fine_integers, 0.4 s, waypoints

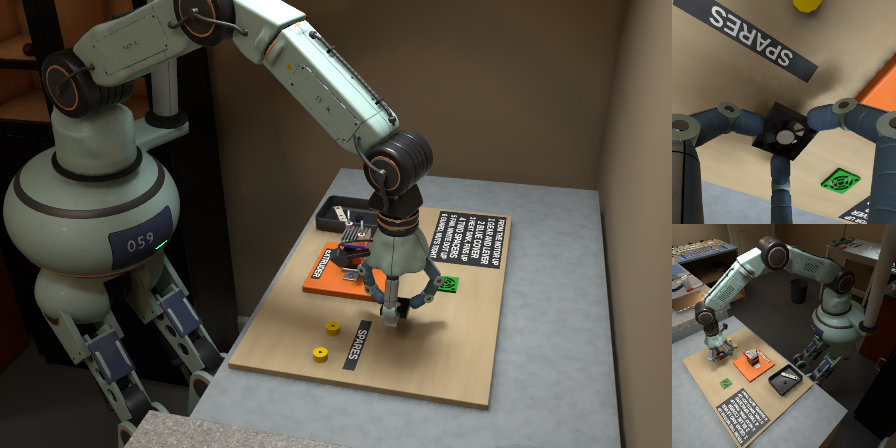R 598 59 46, -1 3 -100, -40 91 3, 40, tips 0 -26 133, 28 13 134, -24 10 132. Base. Camera 1110 -698 717, -56 67 -49, 78 63 -3
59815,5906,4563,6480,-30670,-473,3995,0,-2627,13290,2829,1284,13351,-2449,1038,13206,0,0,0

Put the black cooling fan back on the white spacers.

56566,7765,10792,6458,-30617,-540,2509,0,-2051,13009,932,680,12448,-544,750,12211,-11,4,0
